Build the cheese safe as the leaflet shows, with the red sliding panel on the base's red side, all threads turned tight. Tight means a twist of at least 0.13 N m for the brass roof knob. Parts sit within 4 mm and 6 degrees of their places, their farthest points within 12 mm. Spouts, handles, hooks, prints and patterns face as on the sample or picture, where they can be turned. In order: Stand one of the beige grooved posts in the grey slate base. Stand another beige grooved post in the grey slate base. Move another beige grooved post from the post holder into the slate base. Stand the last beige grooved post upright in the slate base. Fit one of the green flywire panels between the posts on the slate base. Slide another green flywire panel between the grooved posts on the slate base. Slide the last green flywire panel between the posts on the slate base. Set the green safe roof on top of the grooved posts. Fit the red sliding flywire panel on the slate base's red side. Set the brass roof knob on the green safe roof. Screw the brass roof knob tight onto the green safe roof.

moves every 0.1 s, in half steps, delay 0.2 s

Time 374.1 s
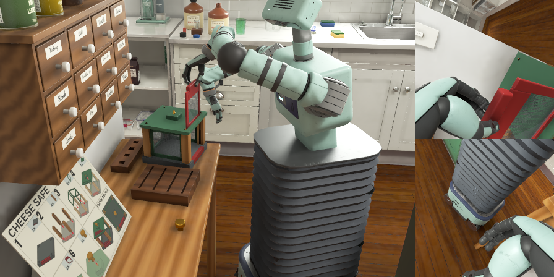C528 R512712717503594534535531411042t513512605i518567605m504567606e567638725 L488634617488594467594501467009t512471604i517450605m503449605e520589548

L503504499
L503508499
L503510499
hold
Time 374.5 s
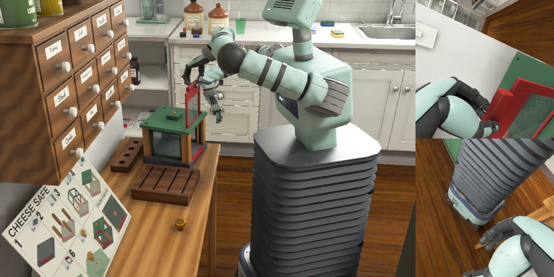C528 R512712717503594534535531411042t513512605i518567605m504567606e567638725 L488635617488594467594501467009t512471604i517450605m503449605e520590548

L504500498
hold
hold
L503504499e496514502
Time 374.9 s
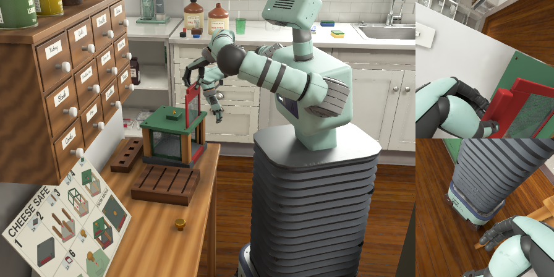C528 R512712717503594534535531411042t513512605i518567605m504567606e567638725 L488637617488594467594501467009t512471604i517450605m503449605e520591548

L503514499t502483493
L503526499
L502538497502498501500
L502546497
